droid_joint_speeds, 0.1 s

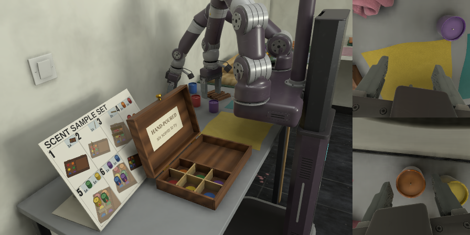R joints -11 48 16 79 2 21 -6, 576 -85 71, 26 6 -96, 26 -96 1, 67. L joints -38 10 32 113 0 26 18, 303 -3 143, 0 0 -100, -34 -94 0, 75. Torso joints 719. Base. Camera -225 1129 650, 48 -75 -45, -86 -51 -6

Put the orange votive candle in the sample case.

[-0.01, 0.12, 0.01, -0.08, -0.01, -0.04, 0.02, 0.29, 0.00, 0.00, 0.00, 0.00, 0.00, 0.00, 0.00, 0.20, 0.000, 0.000, 0.000, 0.00]
